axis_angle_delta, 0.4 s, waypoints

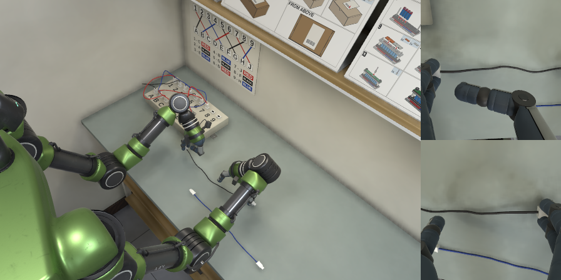R 629 -82 36, -3 13 -99, 23 -96 -14, 122, tips 0 -70 146, 12 69 147, -12 69 146. L 614 120 59, 0 -9 -100, 0 -100 9, 29, tips 0 -27 116, 12 -72 146, -12 -73 146. Base. Camera 53 -606 1218, 43 49 -76, 75 -66 0

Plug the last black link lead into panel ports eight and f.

right position: 0.0 0.0 0.0; gripper: 12.3; index: 0.0 0.0 0.0; middle: 0.0 0.0 -0.1
left position: -0.1 0.0 -0.9; rotation: -0.82 -0.02 -0.58 1.7; thumb: 0.0 0.0 0.0; index: 0.0 0.1 0.0; middle: 0.0 -0.2 -0.1
base: 0.0 0.0 0.0
